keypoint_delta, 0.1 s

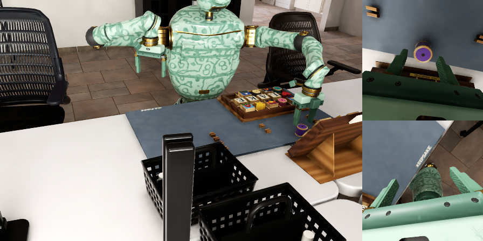R -118 486 1290, 0 100 -1, -93 0 37, 110. L 505 606 1096, -1 100 1, 93 1 36, 62. Base. Camera 681, 1 49 87, 100 -3 0

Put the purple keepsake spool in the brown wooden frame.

R500500500 L501505500500499500500500500 B500500500
